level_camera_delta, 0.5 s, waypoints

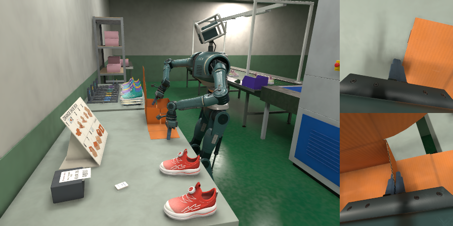R -143 496 1860, -52 85 -9, -17 0 99, 1. L -5 573 1302, -12 99 -10, -16 8 98, 0. Base. Camera 587, 0 30 95, 100 -1 0

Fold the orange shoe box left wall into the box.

R499501499500500500499 L498501512501499501500 B500500500
